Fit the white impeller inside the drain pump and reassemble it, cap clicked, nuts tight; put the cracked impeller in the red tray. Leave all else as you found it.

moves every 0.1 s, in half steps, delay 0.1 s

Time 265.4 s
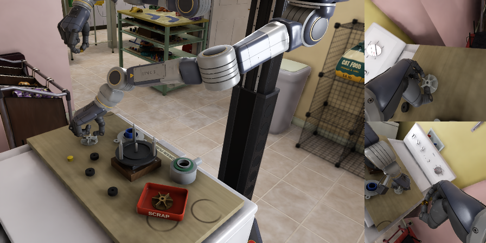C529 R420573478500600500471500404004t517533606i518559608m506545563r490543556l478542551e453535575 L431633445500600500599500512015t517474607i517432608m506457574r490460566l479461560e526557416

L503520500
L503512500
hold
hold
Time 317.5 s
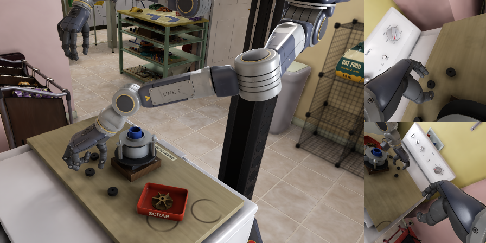C529 R420573478500600500470500405045t515517624i523577625m506577625r490540566l478539559e454530576 L443627404500600500600500508046t515484624i524423625m506423625r490460566l479461559e543551395

L504522501t500488500i500512500m500512500
L504518501t500489500i500511500m500511500
Lt500497499i499502499m500502499
L506502500t500494498i499503499m500503499r500500498l500499498
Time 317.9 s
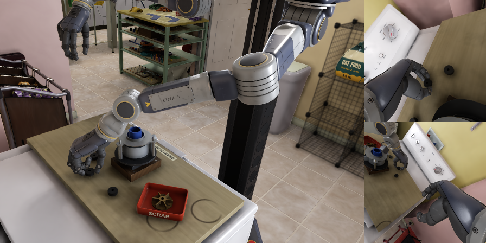C529 R420573478500600500470500405045t515517624i523577625m506577625r490540566l478539559e454530576 L443631404500600500600500508019t515471625i524437626m506437626r490460566l479461559e543554396

Lt501490497i499504499m500504498r500500497l501500497
Li499505499r500500497l501499497
Lt501490497i499506498m500505498r500500497l501499497
Lr500500497
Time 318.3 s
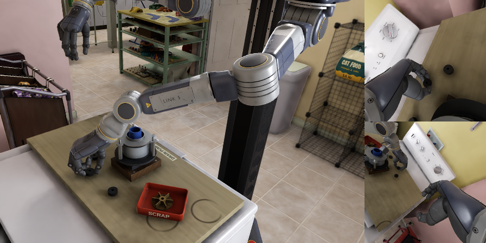C529 R420573478500600500470500405045t515517624i523577625m506577625r490540566l478539559e454530576 L444631404500600500600500508018t515469624i523437625m506437625r490460562l479460555e543554396

Lr500500497l500500498
Lr500500497l500500498
L503498500500498500500
L503482500500492500500t500490498r500499497l500499498
L504466501501484501500
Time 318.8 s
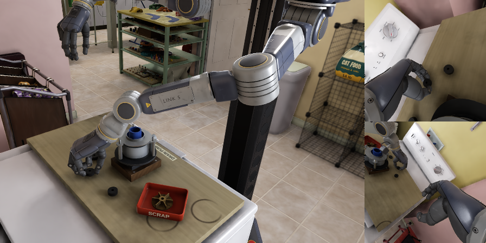C529 R420573478500600500470500405045t515517624i523577625m506577625r490540566l478539559e454530576 L444630404501600500599499511018t515470624i523437625m506437625r490460558l479460553e543553396

L507454501499476501500
L511448503500468500500r499499499l500499499e493454493
L516448504500466500500
L518450504500466500500
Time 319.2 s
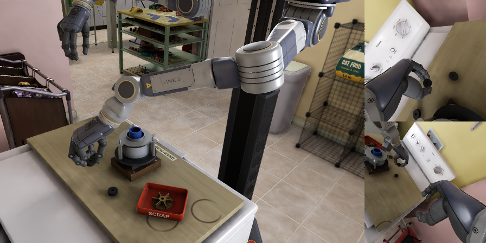C529 R420573478500600500470500405045t515517624i523577625m506577625r490540566l478539559e454530576 L445620405500600499595500532018t515470624i523437625m506437625r490458556l478458551e543544393

L523452503500466500500t501490497i500505499r500498499
L525452503500464500500
L530456504500464500500e499470499
L533458507500466500500e497470500
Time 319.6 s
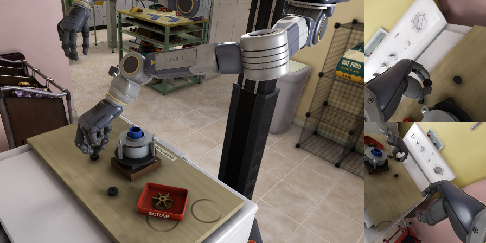C529 R420573478500600500470500405045t515517624i523577625m506577625r490540566l478539559e454530576 L450610405500600499583500556018t515469624i524437625m506437625r490457556l478458551e544537392

L535460507500466500500e501476499
L537464508500466500500e499476501
L541468507500466500500
L542474508501468499500
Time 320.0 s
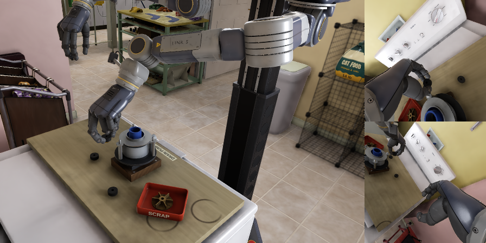C529 R420573478500600500470500405045t515517624i523577625m506577625r490540566l478539559e454530576 L458602407500600499565501576018t515469624i524437625m506437625r490457556l478458551e544531392

L538488507501470499500
L531504506500476500500
L518506504500486500500
hold
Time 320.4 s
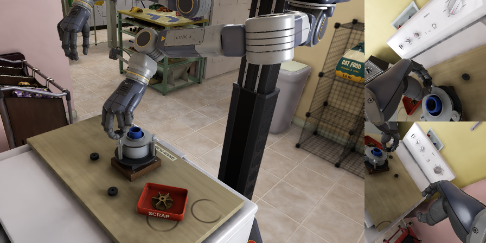C529 R420573478500600500470500405045t515517624i523577625m506577625r490540566l478539559e454530576 L464601408500600500551501586018t515469624i524437625m506437625r490457556l478458551e544531392

hold
L503500500500502500500
L503502500500508500500
L504506499500516500500
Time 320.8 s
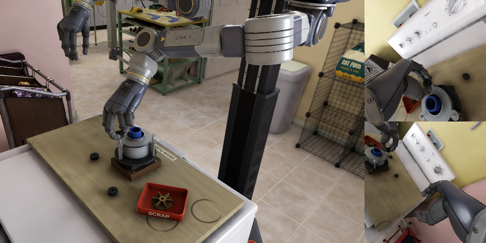C529 R420573478500600500470500405045t515517624i523577625m506577625r490540566l478539559e454530576 L464601408500600500553500585018t515469624i524437625m506437625r490457556l478458551e545532392

L504508499500524500500e516498490
L504508499500530500500e521498487
L503506500500534500500e527500484
L504506499500536500500
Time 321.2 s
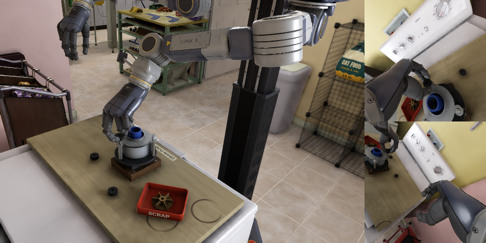C529 R420573478500600500470500405045t515517624i523577625m506577625r490540566l478539559e454530576 L464603408500600499570500572018t515469624i524437625m506437625r490457556l478458551e549531389

L504506499500536500500
L503506500501536501500e527502487
L503502500501536501500
L504500499500532500500
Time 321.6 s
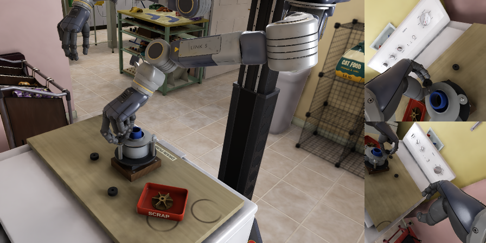C529 R420573478500600500470500405045t515517624i523577625m506577625r490540566l478539559e454531576 L464605408500600500587500549018t515470624i524438625m506437625r490457556l478458551e555532386

L503500500500520500500
hold
hold
L503500500500526500500e508486497
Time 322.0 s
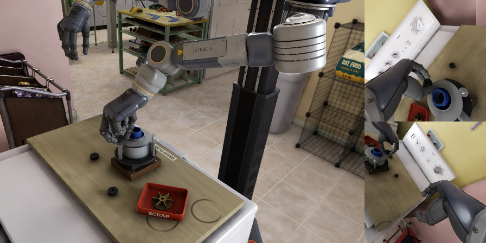C529 R420573478500600500470500405045t515517624i523577625m506577625r490540566l478539559e454530576 L464605408500600500591500541017t516470624i524437625m506437625r490457556l478458551e557532385

L503500500500554500500e521478493
L504500499501564501500
L504500499501562501500
L501500499500562500500
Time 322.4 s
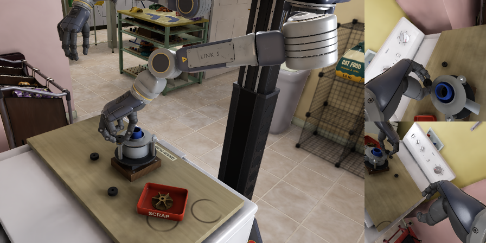C529 R420573478500600500470500405045t515517624i523577625m506577625r490540566l478539559e454530576 L464605408500600500600500499017t516470624i524437625m506437624r490457556l478458551e562531383

L501500499499562501500
L503498500499564501500e504582504
L503498500500572500500e485602518
L501500499500578500500
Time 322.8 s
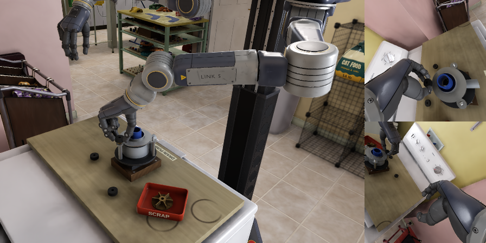C529 R420573478500600500470500405045t515517624i523577625m506577625r490540566l478539559e454530576 L464605408500600500587500451018t516470624i524437625m506437624r490457556l478458551e563548384

L501502499500586500500
L503500500500594500500
L503500500500594500500i498506498m500503499
L501500499499588499500
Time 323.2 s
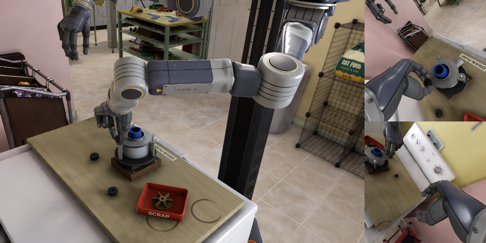C529 R420573478500600500470500405045t515517624i523577625m506577625r490540566l478539559e454530576 L464605408499600501538501407017t517469624i524437625m506437624r490457556l478458551e546551393

L503500500499562499500
L504498501500528500500
hold
hold
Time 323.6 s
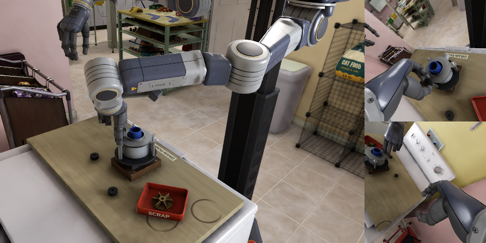C529 R420573478500600500470500405045t515517624i523577625m506577625r490540566l478539559e454530576 L464605408499600501510501401017t517469624i524437625m506437625r490457556l478458551e537549400

Lt498491498
L503500500497498500500t499496499i500503499m500502500
L503500500497492500500t501500500i500499500m500500499e507496493
L503500500499462499500t501501500i500498500m500498500
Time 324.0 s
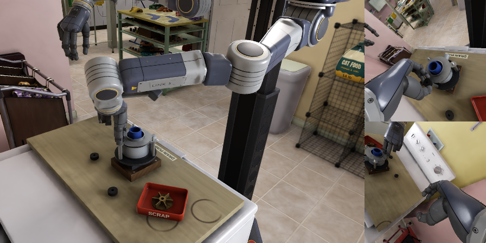C529 R420573478500600500470500405045t515517624i523577625m506577625r490540566l478539559e454530576 L464605408499600500513500401019t517470624i524436625m506437625r490457556l478458551e538548399

L503498500500432500500t500503500i500497500m500497500
L506496500501416501500m500497500e590518446
L506494500500410500500
L506494503500410500500i500499500m500499500r500502502l500501502e573494466
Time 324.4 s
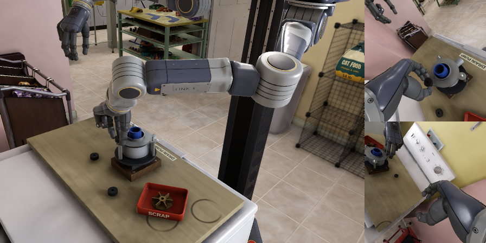C529 R420573478500600500470500405045t515517624i523577625m506577625r490540566l478539559e454530576 L464605407500600499566499425025t517473624i524433625m506433624r490457556l478458551e556551388

L504494504501416501500t499501500r500502504l501502502
L503496503501424501500r500501504l501502502e532468481
L500498503500430500500t499501500m500499500r500501504l501502503
L501498501500432500500t499501500r500501504l500501505e503472494
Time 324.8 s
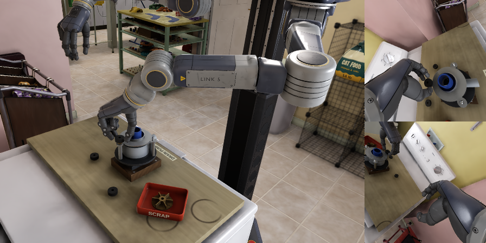C529 R420573478500600500470500405045t515517624i523577625m506577625r490540566l478539559e454530576 L464604408500600499595499469026t516473624i524432625m506433625r490459560l479460553e564547384

L503498500501430501500r500501505
L503496500501430501500i500499500m500499501r500501503
L503498503500426500500r500500502l501500502
L501500501500416500500r500500501e453494516
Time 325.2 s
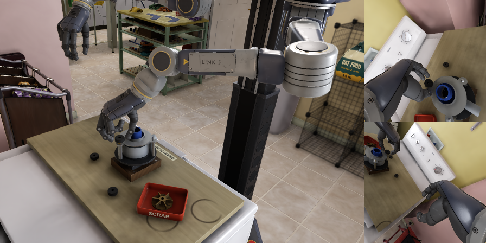C529 R420573478500600500470500405045t515517624i523577625m506577625r490540566l478539559e454530576 L464604408500600500596500528028t515474624i524432625m506431625r490460565l479461558e562542384

L500500500500408500500r500500501l500500501
L500500500500400500500
L501502499500394500500e410510551
L503502500499390499500
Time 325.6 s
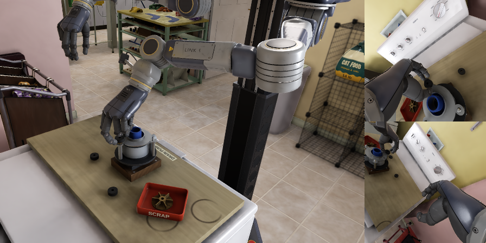C529 R420573478500600500470500405045t515517624i523577625m506577625r490540566l478539559e454530576 L464604408500600500552500586028t515474624i524431625m506431626r490460566l478461559e546543391

L503500500499390499500
L504504501501390499500e420518575
L506504503501406499500
L506502503499450499500
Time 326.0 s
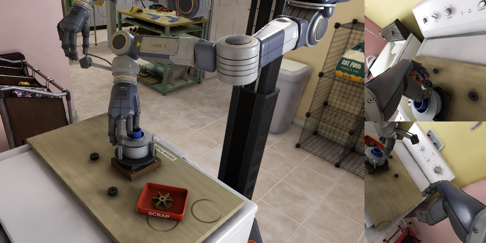C529 R420573478500600500470500405045t515517624i523577625m506577625r490540566l478539559e454530576 L464605408500600500475500597028t515475624i524431625m506431626r490460566l478461559e530547406

hold
hold
hold
hold
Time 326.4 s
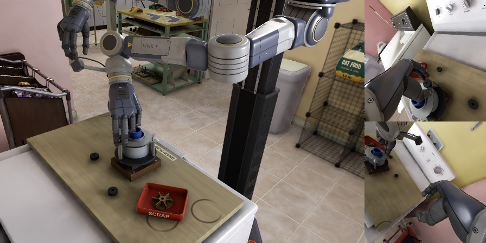C529 R420573478500600500470500405045t515517624i523577625m506577625r490540566l478539559e454530576 L464605408501600500470501595028t515475624i524431625m506431626r490460566l478461559e529547407

L501498501500502500500t500498500i500502500m500503500
L501498501500510500500t500496500i500505500m500506500
L503498500501548501500t500496500e530490465
L504500499501588501500t500496500i500505500m500505500
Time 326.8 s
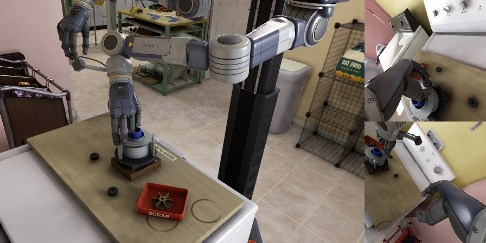C529 R420573478500600500470500405045t515517624i523577625m506577625r490540566l478539559e454530576 L464605408500600500486500599021t515472624i524436625m506436626r490460566l478461559e532546404

L507500499500606500500t500501500i499500500m500501499e576484429
L506500500500610500500t500496499i499501500m500502499r500500499
L503500500500608500500t500491498i499503499m500504498r500500497l501499498e586486442
L503498500501606501500t500490498
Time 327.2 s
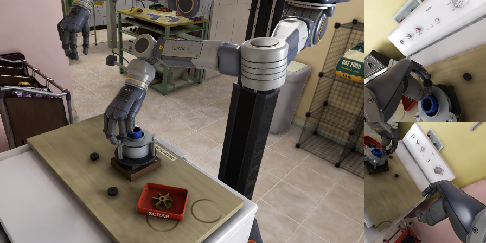C529 R420573478500600500470500405045t515517624i523577625m506577625r490540566l478539559e454530576 L464605408501600499563500578019t516471624i523437625m506437625r490460565l479461559e549543390

L503498500501598501500t499490498i500505499m500505499r500500497l501499497e578490461
L503498500501588501500r500500497e556480474
L503498500500580500500m500505498r500500497l500500498
L501500499500572500500m500506498r500500497l500500498e530496490
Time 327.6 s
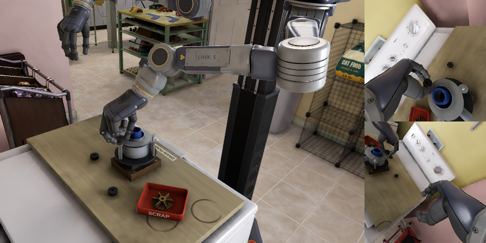C529 R420573478500600500470500405045t515517624i523577625m506577625r490540566l478539559e454530576 L464605408501600499598500519018t515470624i524437626m506437626r490460561l479460555e562540383

L501498499503566500500i499505498r500500497l500500498
L503498497503566500500
L503500497501568501500r500499498l500499498
L501498499500570503500
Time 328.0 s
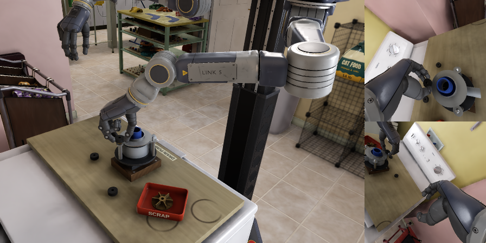C529 R420573478500600500470500405045t515517624i523577625m506577625r490540566l478539559e454530576 L464605408500600500595500469018t515470624i524437625m506437626r491460558l479460553e564545383

L503498500499574501500
L501498499500586500500m500505498r499499499l500499499e442546533
L501498499500596500500
L503500500500596500500
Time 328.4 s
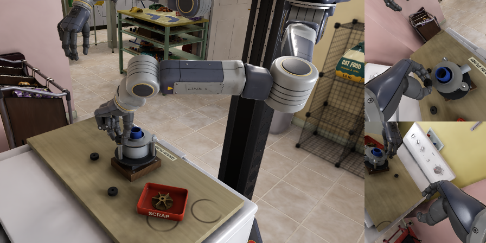C529 R420573478500600500470500405045t515517624i523577625m506577625r490540566l478539559e454530576 L464605408500600500558500418018t516470624i524437625m507437626r490459557l478458552e553553389

L503500500499590499500r500498499l500500499
L503498500499572499500
L504498501500538500500
hold
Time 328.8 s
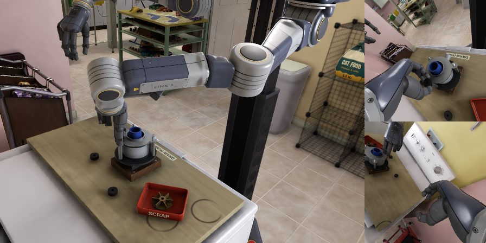C529 R420573478500600500470500405045t515517624i523577625m506577625r490540566l478539559e454530576 L464605408500600501511501401018t516470624i524437625m507438626r490457556l478458551e537550399

hold
Lt499494498i499503499m499503499
Lr500500501l501500501
hold
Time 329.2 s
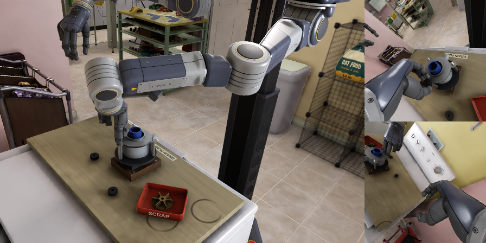C529 R420573478500600500470500405045t515517624i523577625m506577625r490540566l478539559e454530576 L464605408500600501511501401018t515470624i524437625m506437626r490457556l478458551e537549400

L504498499
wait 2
Lt500496499i500502500m500502499
L504498499499492501500t500499500i500501500m500501500
L504498499499460501500t500501500i500499500m500499500e545508463
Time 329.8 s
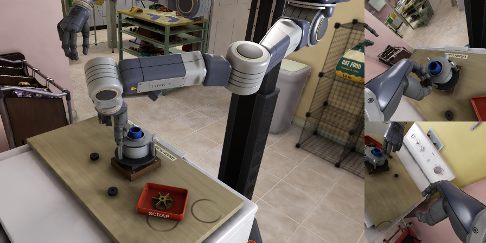C529 R420573478500600500470500405045t515517624i523577625m506577625r490540566l478539559e454530576 L464605408500600500513500401019t515470624i524436626m506436626r490457557l478458552e538550399

L504496499500428500500t500503500i500498500m500498500
L506494500500414500500t500504500i500497500m500496500
L504494501501408501500t500503500e586514459
L504496501501408501500t500501500
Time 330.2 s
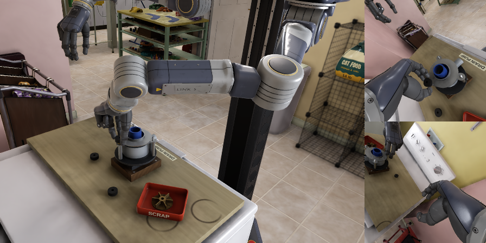C529 R420573478500600500470500405045t515517624i523577625m506577625r490540566l478539559e454530576 L464604407500600499568499426026t515474624i524433626m506433626r490457557l478458552e557553388

L503496503501418501500
L501496504500426500500e534474483
L503496503500428500500
L501496501501430501500m500499500r500500503l500500502e507478493
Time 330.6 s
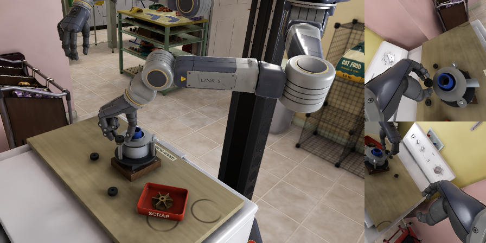C529 R420573478500600500470500405045t515517624i523577625m506577625r490540566l478539559e454530576 L465604408500600499597500477027t515474624i524433626m506432626r490457557l478458552e566548383

L503498500501430501500i500499500m500499499r500502506l500502505
L504500501501428499500r500501503l500501503
L501498501500422500500r500503504l501503504
L500498500500414500500r500502504l501502503
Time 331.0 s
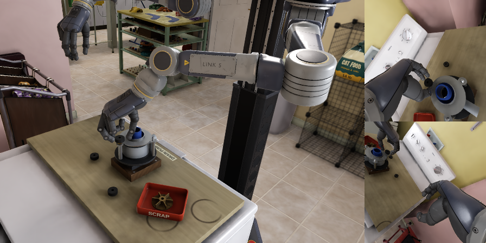C529 R420573478500600500470500405045t515517624i523577625m506577625r490540566l478539559e454530576 L465604408500600500595500531028t515474624i524432626m506431625r490459562l478460556e562547384

L500500500500408500500e432504529
L501502499500398500500
L501502499499392499500r500499501l500499501e413510551
L504504501499390499500
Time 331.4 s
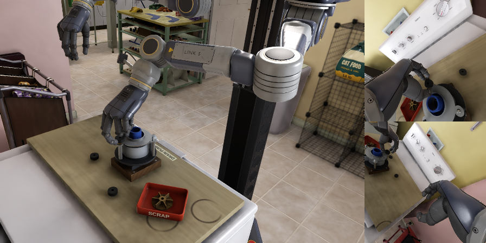C529 R420573478500600500470500405045t515517624i523577625m506577625r490540566l478539559e454530576 L464604408500600500548500588028t515474624i524432626m506431625r490460565l479462559e546548392

L504504501499390499500e413512571
L504504501501390499500
L504502501501414499500
L507502501499460499500
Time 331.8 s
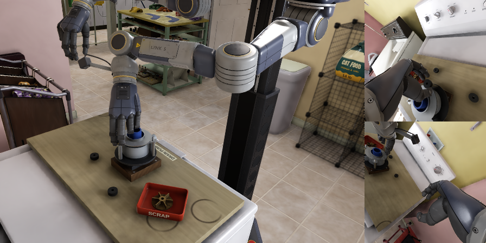C529 R420573478500600500470500405045t515517624i523577625m506577625r490540566l478539559e454530576 L464605408500600500474500596028t515474624i524432626m506431625r490460566l479461559e530551407

L507500499499490499500
hold
L504498501
L501498501500502500500i499506500m500504500
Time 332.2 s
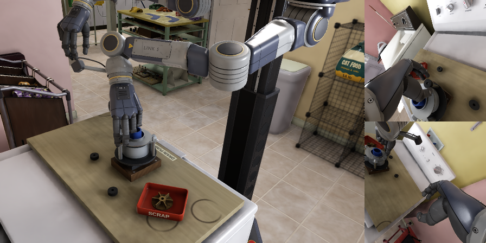C529 R420573478500600500470500405045t515517624i523577625m506577625r490540566l478539559e454530576 L465605408501600500469501595028t515474624i524432626m506431625r490460566l479461559e529551408

L501498501501504501500
L503498500501528501500i500506500m500505500e517492477
L504500499500570500500i500504500m500505500
L504500499500600500500t500499500i500502499m501500500e565490435
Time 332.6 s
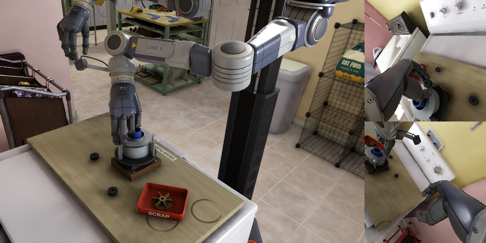C529 R420573478500600500470500405045t515517624i523577625m506577625r490540566l478539559e454530576 L464605408501600500495500600022t515474624i524438626m506437625r490460566l479461559e534550402

L506500500500608500500t500495499i499503499m500500499r500500499l500500499
L506498500501608501500t500491498i499504498m500502498r500500497l500500497e585486437
L504498501501608501500t500491498i499505498l501500497
L504498501500604500500i499507498m500503499r500500497e582492457
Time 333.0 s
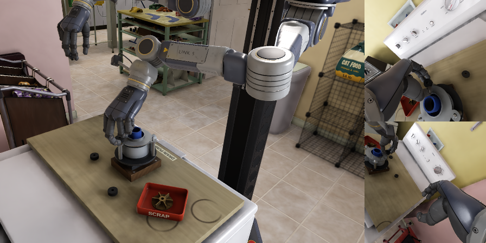C529 R420573478500600500470500405045t515517624i523577625m506577625r490540566l478539559e454530576 L465605408501600500570500571019t516471624i524437625m506438624r490460563l479461557e553548388

L504498501501596501500r500500497l501499498e565480469
L504498501501588501500i499508498l501499498
L504498499501578501500r500500497l500500498e535492487
L504498499503572500500l500500498
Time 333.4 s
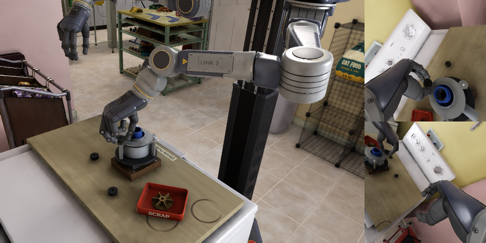C529 R420573478500600500470500405045t515517624i523577625m506577625r490540566l478539559e454530576 L465605408500600499599500511018t515471624i524438626m506438624r490460560l479460554e564545383

L501498499500570500500r500499497l500500498
L501498499501570501500
L503496500503572500500i499507498l500499498
L503498500501574501500r499499498
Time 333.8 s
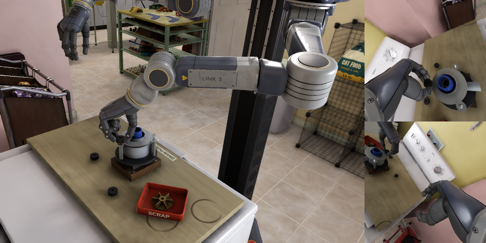C529 R420573478500600500470500405045t515517624i523577625m506577625r490540566l478539559e454530576 L465605408500600500591500458018t515471624i524438625m506438624r491459557l479460552e564550384

L503498500500584500500
L504498499500594500500
L504498499499594501500
L504498499499592501500
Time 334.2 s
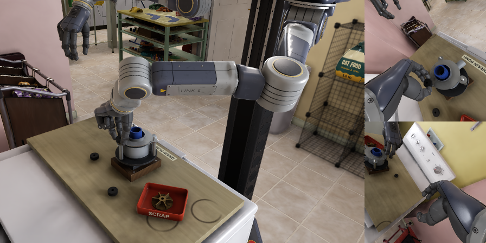C529 R420573478500600500470500405045t515517624i523577625m506577625r490540566l478539559e454530576 L465605408500600500545500411018t515471624i524438626m506438624r490458556l478459551e550553391

L504498499500578500500
L504498499500542500500
L504496499499514501500t502494499r500499500l500499500
Lt501496499i499505498m500501500
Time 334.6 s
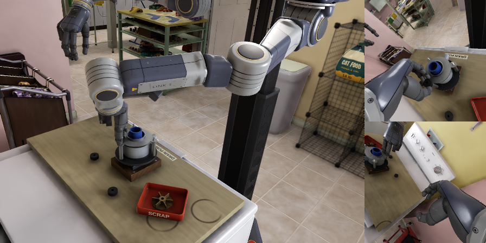C529 R420573478500600500470500405045t515517624i523577625m506577625r490540566l478539559e454530576 L464605408500600501510501400018t515472624i524438626m506439624r490458556l478459551e537550399

Ll500500501
L504498499499498499500t500497500i499504499m500501500
L504498499499496499500t500499500i500501500m500501500l501500500
L504498499500486500500t500501500i500499500m500499499l500500499e517498489
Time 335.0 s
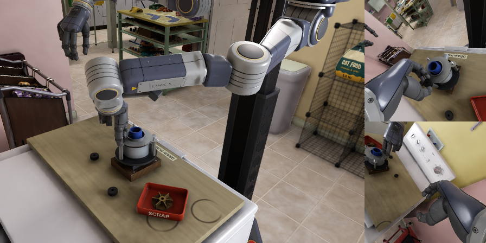C529 R420573478500600500470500405045t515517624i523577625m506577625r490540566l478539559e454530576 L464605408500600500511500401020t515472624i524437626m506438625r490457556l478459551e537549399

L504498499500454500500t500503500i500498500m500498500
L504496499500424500500t500503500i500498500m500497500
L506494500500412503500t500502500e593518449
L504496501500408503500t501500500
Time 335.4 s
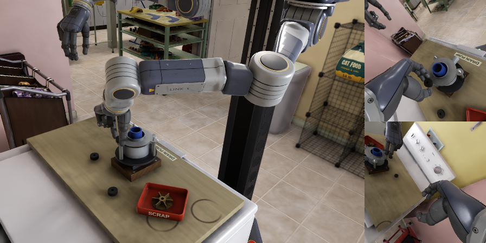C529 R420573478500600500470500405045t515517624i523577625m506577625r490540566l478539559e454530576 L465605407500600499557500418025t515475624i524434626m506435625r490457556l478459551e553553389

L503496503500410500500t500499500
L501494504501420501500e547482479
L501496501501428501500
L503498503503430500500i499497500m500499500r500502503l501502502
